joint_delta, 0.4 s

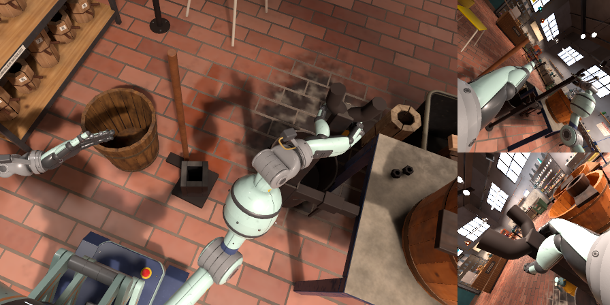R joints 79 24 -5 73 -15 -71 103, 742 -496 1104, 99 0 -10, 0 -100 -2, 50, tips 14 14 124, 21 79 126, 4 80 125, -13 80 121. L joints 98 64 -101 131 145 9 36, 468 47 883, -10 -100 0, -99 10 3, 28, tips 55 -104 75, 26 -140 101, 5 -154 102, -18 -145 97. Torso joints 99. Camera 291 -354 1719, 39 8 -92, 36 -93 7

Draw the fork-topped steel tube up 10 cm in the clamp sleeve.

R499500501502500499500484t500509500i500489500m500490500r500491500 L501500500500501500500501t500500500i501498497m500500500r500500500
